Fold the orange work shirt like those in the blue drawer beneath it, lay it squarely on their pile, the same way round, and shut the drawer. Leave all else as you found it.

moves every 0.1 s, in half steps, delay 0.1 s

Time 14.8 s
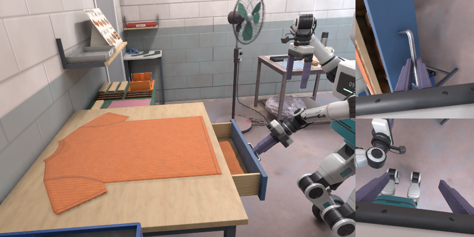C526 R635592525501600500493500600128e663539594 L583662486424565496565576504012e646580425

L563502504
L563502504
L565502504
L565502504
L565502504
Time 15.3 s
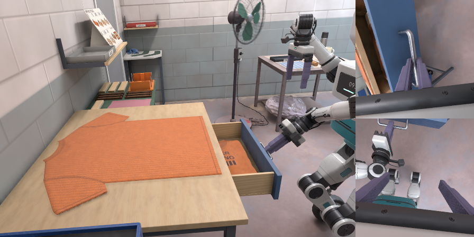C526 R635592525501600500493500600128e663539594 L595662487424565495565576504012e646580425

L565502504
L565502504
L565502504
L559502504
L549502504
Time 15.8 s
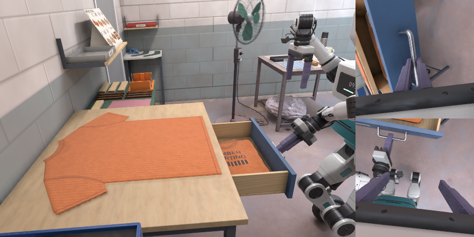C526 R635592525500600500493500600128e663539594 L610662488424565495565576504012e645581427

L537502502
hold
hold
hold
L518502501
L522502502
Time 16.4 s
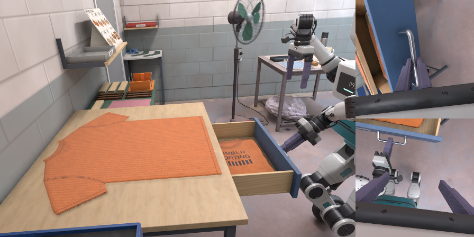C526 R635592525500600500493500600128e663539594 L612662488425565495565576504012e645582428

L527502501
L529502502
L529500502
L529500502
L529500502
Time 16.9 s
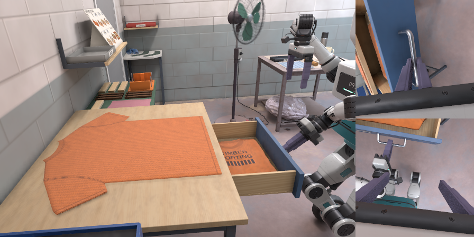C526 R635592525500600500493500600128e663539594 L615662488425566495565576504012e645582429

L529500502
L529500502
L529500502
L527500501
L527500501
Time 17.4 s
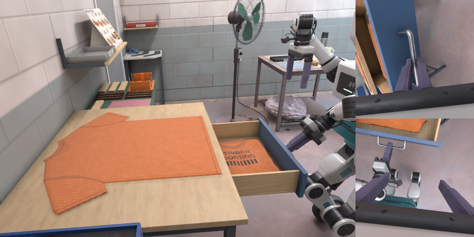C526 R635592525500600500493500600128e663539594 L618662488425566495565576504012e644583430

L529500502
L529500502
L529500502
L527500501
L527500501
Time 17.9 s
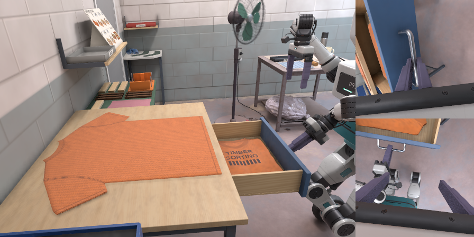C526 R635592525500600500493500600128e663539594 L621662488425566495565576504012e644583431

L527500501
L529500502
L529500502
L529500502
L527500501
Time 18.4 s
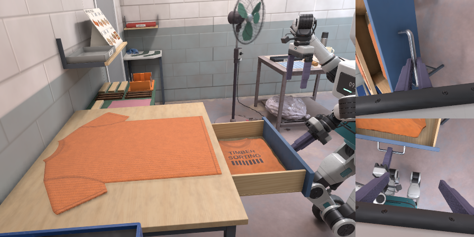C526 R635592525500600500493500600128e663539594 L625662489425566495565576504012e643584433

L527500501
L529500502
L529500502
L529500502
L527500501
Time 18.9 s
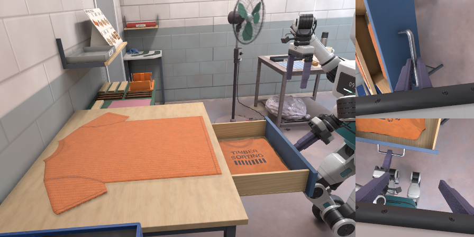C526 R635592525500600500493500600128e663539594 L628662489425566495565576504012e643585434

L527500501
L527500501
L529500502
L527500501
hold
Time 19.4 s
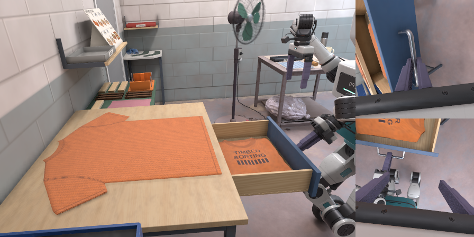C526 R635592525500600500493500600128e663539594 L631662489425566495565576504012e643586436

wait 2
L510500501
L489500501
L465500500
L428500498
L401500497
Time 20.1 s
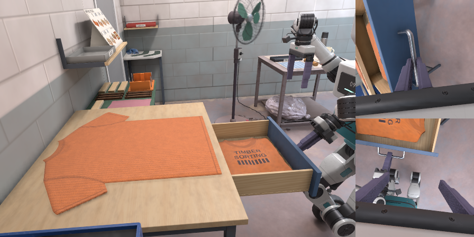C526 R636592525500600500493500600128e663539594 L628662489427568495568574504012e644584432

L397502496
L401502497
L403502497
L407502498
L411502497499502502500
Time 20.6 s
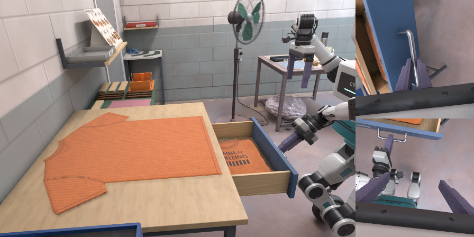C526 R636592525500600500493500600128e663539594 L607662488426568495567574504012e646582425

L413502498
L415504499
L419504500
L423504499
L427504500
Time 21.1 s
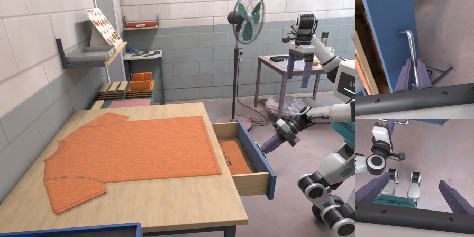C526 R636592525500600500493500600128e663539594 L585663486427568495568574504012e646583424

L429504500
L431504501
L435504500
L439506501
L441506502500502500500
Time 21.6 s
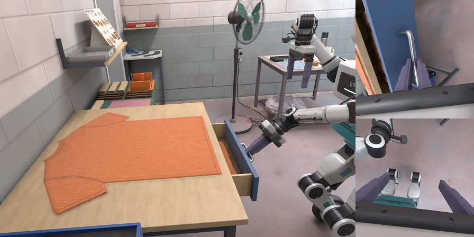C526 R636592525500600500493500600128e663539594 L571663485426568495567574504012e645585425

L445506503
L449506502
L453506503
L456506502
L460506503
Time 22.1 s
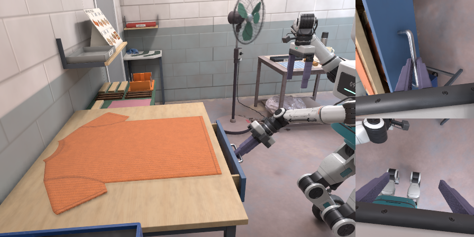C526 R636592525500600500493500600128e663539594 L560663485427568495568573504012e644587429

L462506504
L462506504
L463506504
L465506505
L468506503
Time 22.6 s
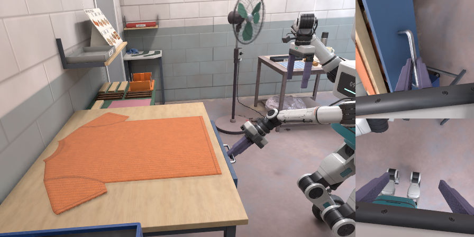C526 R636592525500600500493500600128e663539594 L552663484427568495568573504012e643589432

L470506504
L472506504
L476508504
L482508505
L486508504
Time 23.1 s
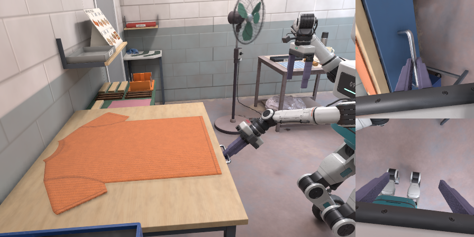C526 R636592525500600500493500600128e663539594 L547663484427568495568573504012e642591435

L488508505
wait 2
L488508505
L484508506
L482508505
L482508505
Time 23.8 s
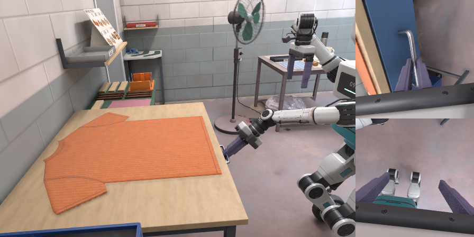C526 R636592525500600500493500600128e663539594 L546663484427568495568573504012e642591435

L482508505
L482508505
L484506506
hold
hold
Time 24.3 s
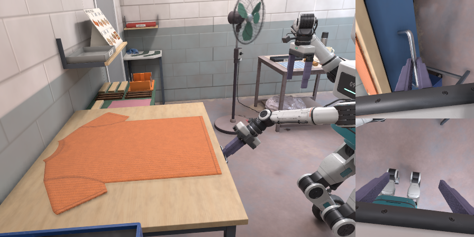C526 R636592525500600500493500600128e663539594 L544663484427568495568573504012e642592436

L492504506501502502524
L496504505501502502527
L498504506
L500504506500502500500
L501502504
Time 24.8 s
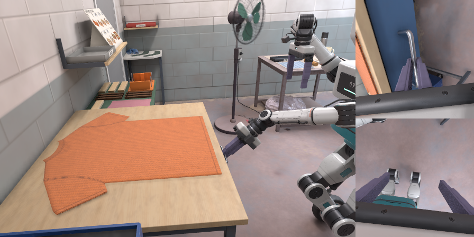C526 R635592525500600500493500600128e663539594 L544663484426567496567574504019e642592436

L504496499
L516484501
L532470503
L547454503
R500500500500500500460 L556444501501500498525
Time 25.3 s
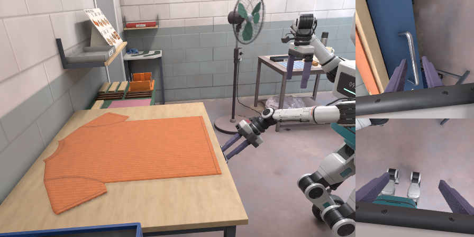C526 R635592525500600500493500600128e663539594 L548660485426567496567574504039e643589433

R501500498501502498460 L552444500504496499500
R503502497500504494460 L547448497509490498500
R508506488500506492500 L543452487516484496500
R510508478501508490500 L542454479520480495500
R516512467499510487460 L538456467522478496500e522472459
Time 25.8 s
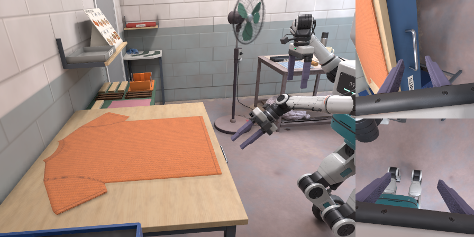C526 R636592524504600500496501600110e662539592 L562645484427568496567573514064e647579424

R517516461499510487476 L536456462522478496500
R519516456499508487500 L533458457522478496500
R520518452499508487500 L528462454522478496500
R521518450499510487500e488502461 L522464452522478496500
R520516452499510487500e490502462 L518464453522478496500
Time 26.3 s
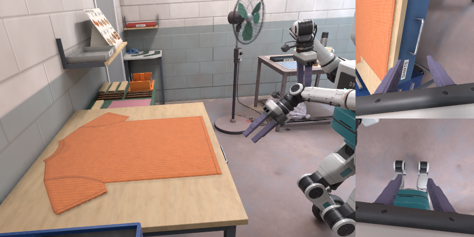C526 R642597511518598499506500600065e656540580 L572632472431572496563563545064e656573408

R518514457499508489500e490506468 L511464455522478496500
R515512461499508489500e489508472 L505468460520476495500
R514510465498508491500e491506474 L502468463520476497500
R514510465496506493500e492506479 L500468463520476497500
R514510465496504493500e492508477 L500468463520476497500
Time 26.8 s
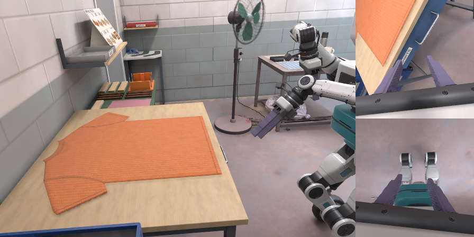C526 R646600501527596497513500599065e654541573 L575623461434575496553551568064e661572401

R514510466498506491500e493508475 L498470462520476497500
R514510466498506491500 L498470462520476497500
R514510466498506493500 L496470462520474497500
R514508466498506493500 L494472463520474497500
R514508466498506493500 L494472463518476497500
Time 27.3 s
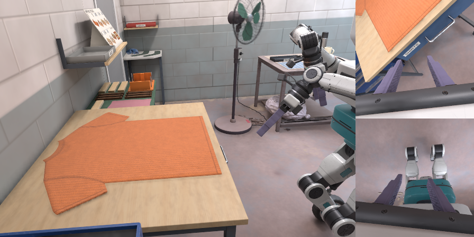C526 R650603490534594493519500598065e652544565 L574614450437578496534532589064e666571396

R514510466498506491500 L492474462518476497500
R514508466498506491500 L490474462520476497500
R511508468498506493500 L488476463519476499500
R513508468498504493500 L486478463519476499500
R513506468498504491500e498506479 L481478463520476497500
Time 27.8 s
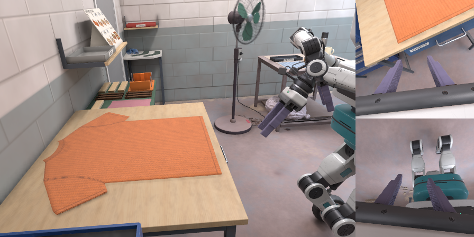C526 R654605482540591490524500597065e650547560 L572607440440580496514516598064e668570395

R513506470498506493500 L481480465518476497500
R509506477497506495500 L483486472513482498500
R506504485497504495500 L487490482511488499500
R502500492 L493494490
R501500498500500500500
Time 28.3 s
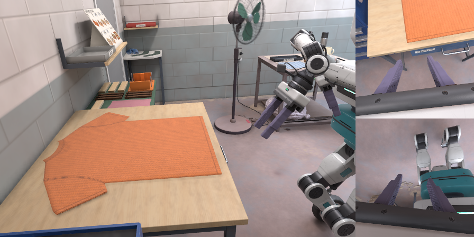C526 R657607475545588486528500596065e649549556 L567603432443582498496500600064e667570396

R500500500
hold
hold
hold
B503500501
B512500504
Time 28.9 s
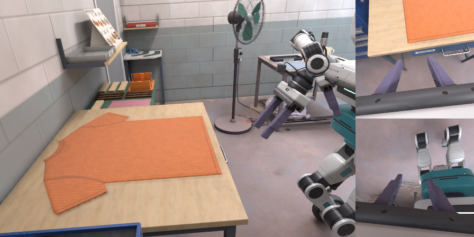C526 R657607474545588487528500596065e649549555 L567602432442582497495500600064e667570396

L498502499500498500500 B524500508
B535500512
B545501516
B553501518
B559501520
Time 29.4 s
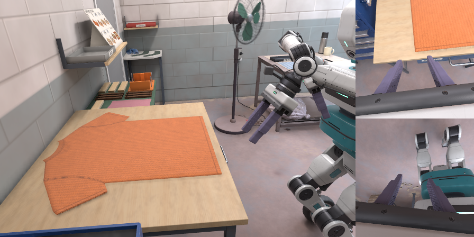C526 R641607470545588488524500597065e633549551 L553602423442581494490500600064e656570392

B562501521
B562501522
L501500498 B560501521
B556501520
B550501517
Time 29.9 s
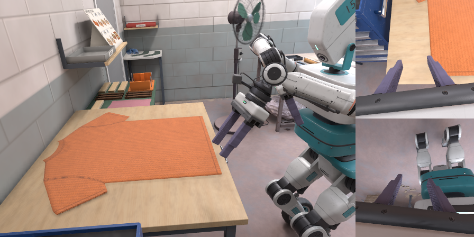C526 R610607459547588492516500599065e596549540 L526602405443582490482500598064e632570383

L501500502 B541501514
L501498502 B530501511
B519500507
B508500502
B507500498
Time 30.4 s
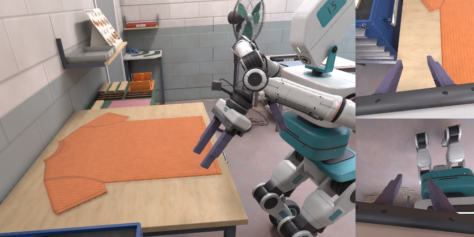C526 R594607452547588494512500599065e574549531 L513603395444582487478500598064e618570377

B516500494
B529500489
B541499485
B551499482
B558499480
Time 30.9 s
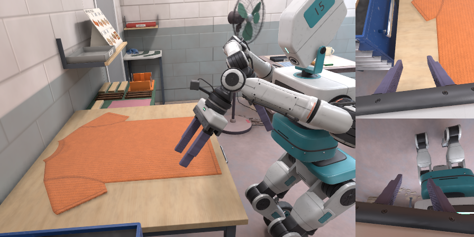C526 R579607452546588492516500599065e563549531 L496602398443582490482500598064e603570375

B561499479
L498502501 B562499478
L499500502 B562499478
B559499479
B553499481
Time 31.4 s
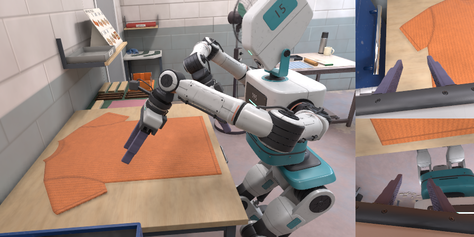C526 R538607452546588488525500597065e527549532 L450603406443582495491500600064e551570374

L502498499 B544499484
B535499488
B524500492
B512500495
hold
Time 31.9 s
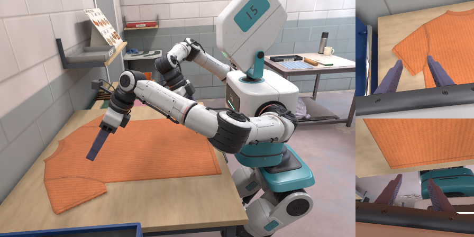C526 R519607454545588486529500596065e512549534 L429603411443582497495500600064e530570375

hold
hold
hold
hold
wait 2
Re484520504
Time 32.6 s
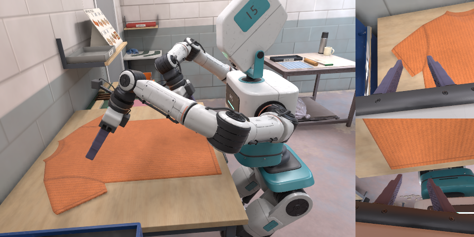C526 R519607454545588486529500596065e512549534 L429602411442582497495500600064e529570375

Re473538507
Re472544504
Re473546501
R501500498500500500486e476546497 L500500500500500500486
R506506487e485536487 L488508490
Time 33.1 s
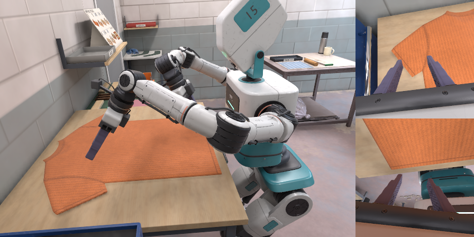C526 R519607454545588486529500596065e505561535 L429602411442582497495500600064e529570375

R515516469 L469520477501500498500
R525526449501500498500 L450536463501500496500
R531534434499500498500 L439546453500498494500
R531538434 L437552451500498494500
R529540442499500498500 L442550456499500496500
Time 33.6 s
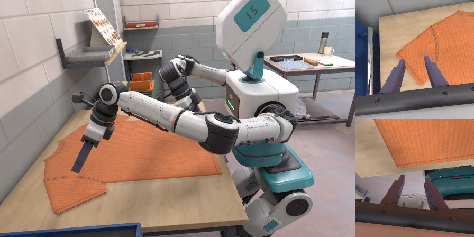C526 R525613441546588486529500596051e505565526 L418611402446584497494500600050e524573379

R524540453 L450548465499500496500
R516540465499500498500 L460548474499498496500
R510538480 L469544485499498498500
R504538493 L479542492
R501540498e489532503 L484542498500500500500
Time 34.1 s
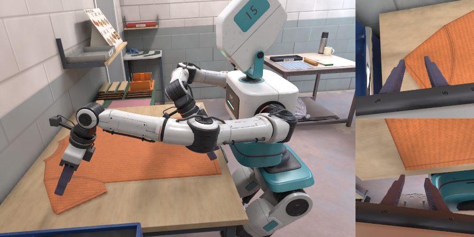C526 R530624432548587486528500596051e506571515 L406624395450587497494500600050e514579391

R498540499e489534503 L488540499
R500534500 L492534500
R500524500 L496524499
R500514500 L498514499
hold
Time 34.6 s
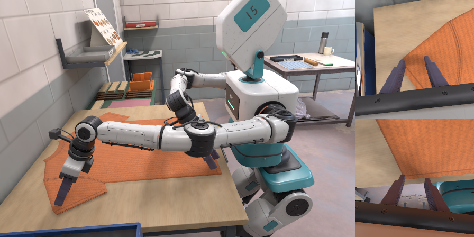C526 R530634431548587486529500596051e504578516 L404634394450587497494500600050e512584393

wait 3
R500500500 L500500500
R500502500 L500502500
R500504500 L500506500
R500504500 L500508500
R500504500 L500506500
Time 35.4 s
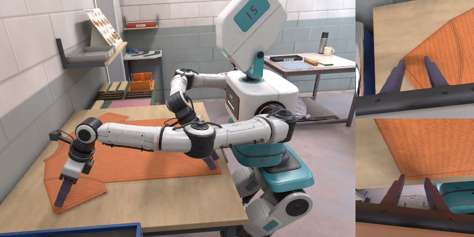C526 R530634432548587486529500596051e504579516 L404635394450586497494500600050e512585392

R500504500 L502506501
hold
R500502500 L500504500
R500504500 L500506500
R500504500 L500508500
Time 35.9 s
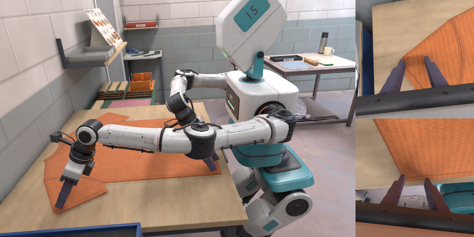C526 R530635432548587486529500596051e504579516 L404636394450586497494500600050e512585392

R500504500 L500508500
L500506500
R499502502500500500493 L500504500500500500492
R501502504 L499502504
R501500504500500500487 L498504506500500500490
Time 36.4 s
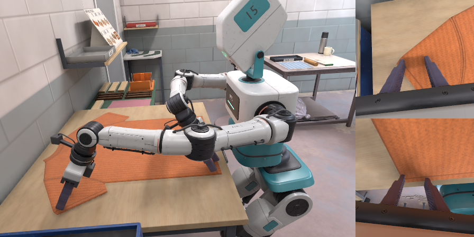C526 R530636432548587486528500596051e504579516 L404637394450586497494500600050e513586392

R500500506 L500506508
R502500507500500500494 L500506508500500500490
R502502507 L500506508501500498490
R500502506500500500494 L500508508501500498490
R500502506 L500508506
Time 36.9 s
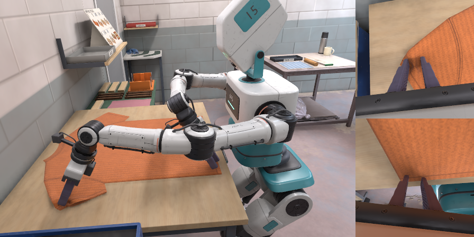C526 R531636434548587486529500596026e503579518 L404637397450586497494500600024e512586392

R502502507500500500494 L500508506500500500493
R500502506 L500508508
R500502506500500500494 L500510506501500498494
R500502506 L500510508
R500502506500500500487 L500510508501500498494
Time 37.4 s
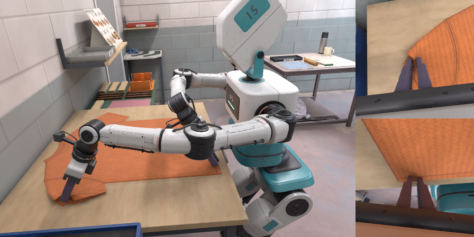C526 R531636436548587486529500596014e502579520 L404637398449586497493500600012e512586392

R502502507 L499510510501500498494
R502502507 L500510508
R501504504
R498506501
R498506499
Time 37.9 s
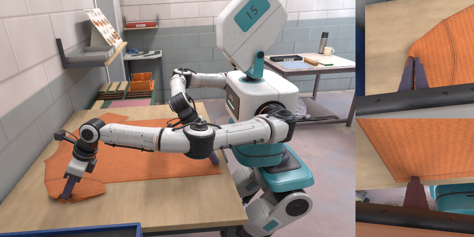C526 R532637437547587486529500596000e502579522 L404637400450586497493500600003e512586393

R498508499 L499508504
hold
L499508502
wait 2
R498498499
R498488499502500501540
